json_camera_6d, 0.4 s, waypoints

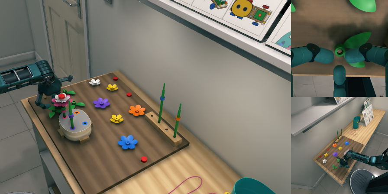R -406 41 1200, -9 78 62, 11 62 -77, 19, tips 0 -18 136, 16 9 137, -15 9 136. Base. Camera 1634, 7 -79 -61
{"arm": {"position": [-0.406, 0.041, 1.200], "rotation": [0.990, 0.000, 0.139, 0.109, 0.623, -0.774], "gripper": 0.019, "thumb": [0.000, -0.018, 0.136], "index": [0.016, 0.009, 0.137], "middle": [-0.015, 0.009, 0.136]}, "base": [0.000, 0.000, 0.000]}

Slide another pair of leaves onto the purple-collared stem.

{"arm": {"position": [-0.408, 0.060, 1.215], "rotation": [0.990, 0.004, 0.143, 0.108, 0.629, -0.770], "gripper": 0.019, "thumb": [0.000, -0.018, 0.136], "index": [0.016, 0.009, 0.136], "middle": [-0.015, 0.008, 0.136]}, "base": [0.000, 0.000, 0.000]}
